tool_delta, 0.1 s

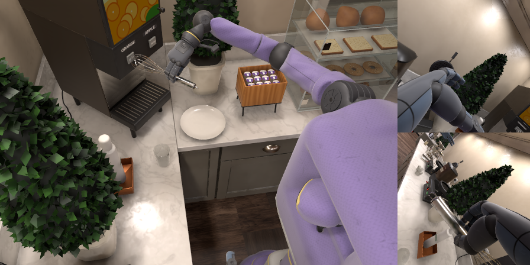R -81 678 784, -38 92 -14, -48 -32 -82, 13, tips 18 25 105, 26 54 106, 7 54 106. L 15 580 151, -33 11 94, 94 5 33, 83, tips 17 11 104, 26 -92 107, 7 -92 107. Camera 1996, 0 78 62, 100 -1 0

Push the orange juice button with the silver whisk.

R505500498500500500487t501528488i500480489m500489495 L500499501
